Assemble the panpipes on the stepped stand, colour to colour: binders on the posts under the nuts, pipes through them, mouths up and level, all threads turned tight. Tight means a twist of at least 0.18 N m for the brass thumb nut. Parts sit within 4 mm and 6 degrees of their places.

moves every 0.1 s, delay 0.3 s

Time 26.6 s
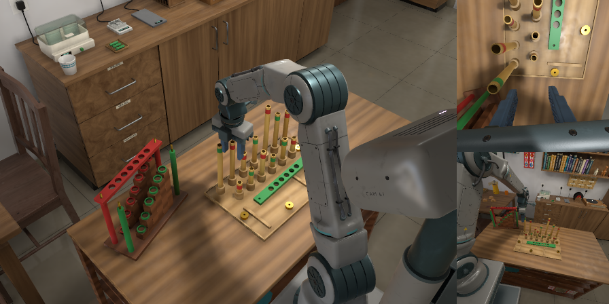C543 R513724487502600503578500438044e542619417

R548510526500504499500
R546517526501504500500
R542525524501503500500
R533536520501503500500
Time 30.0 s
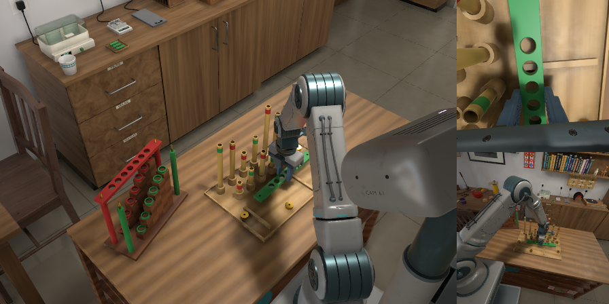C543 R549767506505600505571500430031e551640445

R467463475499497500500e489476469
R461470472499497501500e487479471
R458475471499496501500
R456477471499496500500
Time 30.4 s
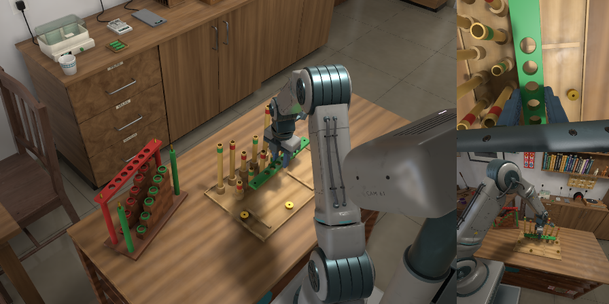C543 R541746500504600505573500432031e548627431

R454478472499496500500
R453478474499495501500
R453478476498495501500
R452477478498495501500
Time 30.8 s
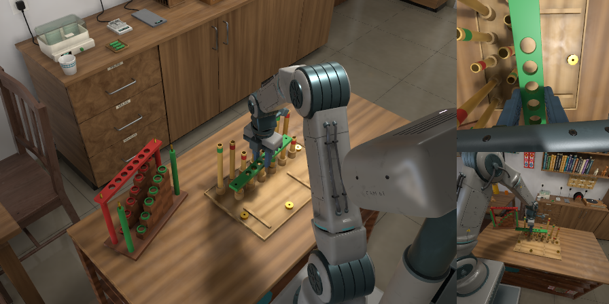C543 R520734486503600504577500436031e542620420

R451477480499495501500
R450477481499496501500
R450477483499496501500
R449478484499495500500
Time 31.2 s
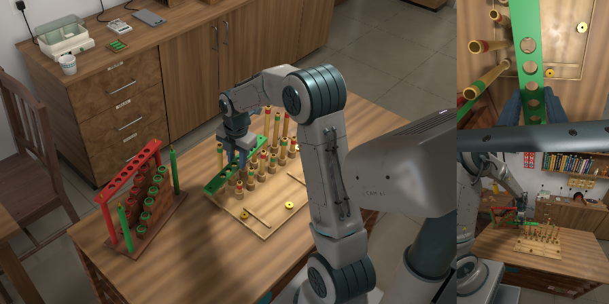C543 R502726478502600502581500441031e538618413

R449478486499495500500
R448478488500496501500
R448478490500497501500
R448479491499497501500
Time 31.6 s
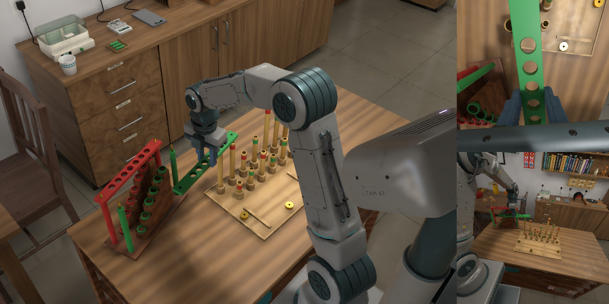C543 R481716471501600501585500447031e531619411

R447481492499497501500
R452490494
R462509495500499501500
R475524497500499501500
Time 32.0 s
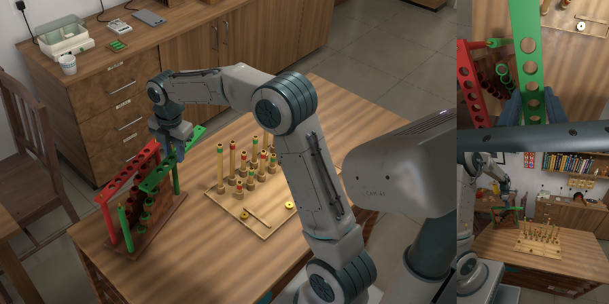C543 R456706466500600500588500452031e522624413

R488529499
R497523500
R500512500
R500503500
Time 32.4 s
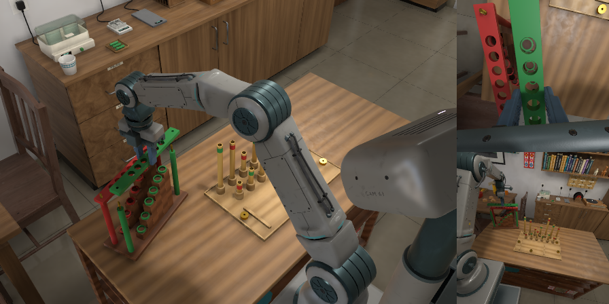C543 R444712464499600500588501453031e514630416

hold
hold
R500500500
R500503500
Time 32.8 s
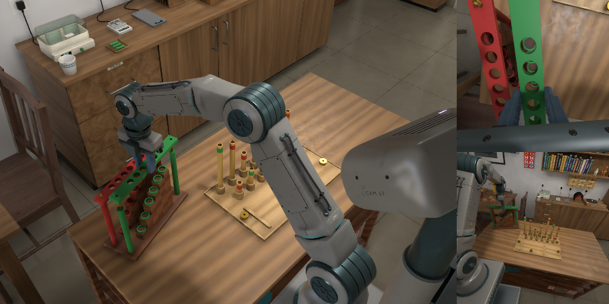C543 R444717464499600500588501453031e513631416

R500505499
R501506499500499500500
R501505499
R500505500
R500506500
